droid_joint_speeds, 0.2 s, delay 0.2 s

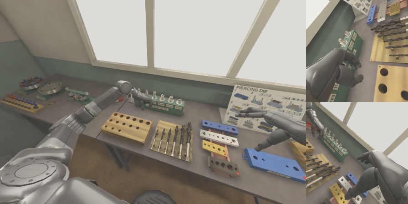R joints 90 85 -78 136 -101 42 -150, 386 -208 314, 24 29 -93, 81 46 36, 96, tips 15 -12 123, 21 106 124, 4 106 125, -13 107 122, -28 104 102. L joints 44 49 -36 90 79 -68 -27, 518 255 133, 3 -6 -100, -65 76 -6, 19, tips 15 -29 124, 24 -64 126, 6 -64 125, -9 -40 66, -21 -39 59. Torso joints 373. Base. Head 21 41. Camera 71 31 626, 70 28 -66, 36 -93 0

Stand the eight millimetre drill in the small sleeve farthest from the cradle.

[0.00, 0.00, 0.00, 0.00, 0.00, 0.00, 0.00, 0.00, 0.000, 0.000, 0.000, 0.000, 0.000, 0.000, 0.000, 0.000, 0.000, 0.000, 0.000, 0.000, 0.000, 0.000, 0.000, -0.21, -0.05, -0.05, 0.18, 0.23, -0.03, -0.59, 0.82, 0.000, 0.000, 0.000, 0.000, 0.000, 0.000, 0.000, 0.005, 0.000, 0.000, 0.000, 0.000, 0.000, 0.000, 0.000, 0.000, 0.000, 0.000, 0.00, 0.00, 0.00]
